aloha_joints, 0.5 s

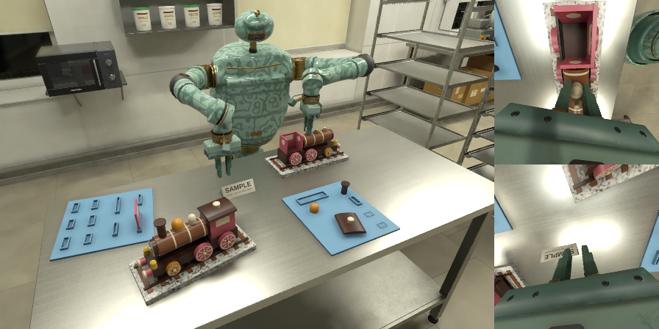R joints 113 24 -109 51 -106 105 -20, 657 -255 148, 0 -1 -100, 19 -98 1, 20. L joints 116 39 -98 117 134 -104 15, 438 143 154, 0 0 -100, -100 9 0, 21. Torso joints 255. Base. Camera 1542 -393 719, -83 21 -52, 25 97 -1
[2.025, 0.682, -1.706, 2.039, 2.334, -1.823, 0.255, 0.19, 1.978, 0.424, -1.901, 0.885, -1.853, 1.825, -0.348, 0.18, 0.255, 0.000, 0.000, 0.000]

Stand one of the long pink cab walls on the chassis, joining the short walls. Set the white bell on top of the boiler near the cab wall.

[2.009, 0.682, -1.708, 2.041, 2.313, -1.813, 0.252, 0.15, 1.978, 0.424, -1.901, 0.883, -1.853, 1.826, -0.349, 0.18, 0.255, 0.000, 0.000, 0.000]
